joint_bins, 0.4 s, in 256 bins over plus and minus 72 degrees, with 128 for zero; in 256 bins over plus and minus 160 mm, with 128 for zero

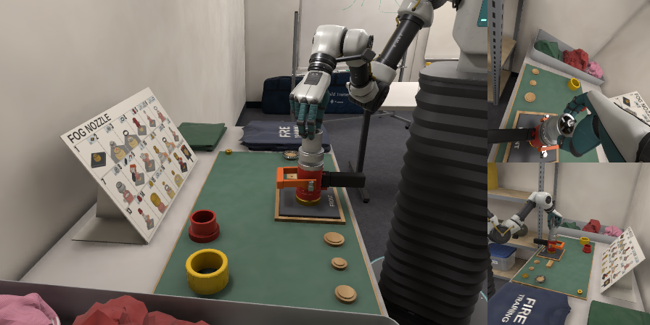R joints 17 18 113 18 -92 5, 496 -297 224, 0 0 -100, 100 5 1, 40, tips 15 18 124, 24 73 126, 6 73 125, -11 43 56, -22 42 51. Torso joints 447. Base. Camera 1201 31 490, -72 -55 -42, -60 80 -2

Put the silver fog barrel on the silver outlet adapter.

136 100 111 60 120 177 66 128 126 130 128 129 128 128 129 129 128 128 128 128 128 128 128 128 128 128
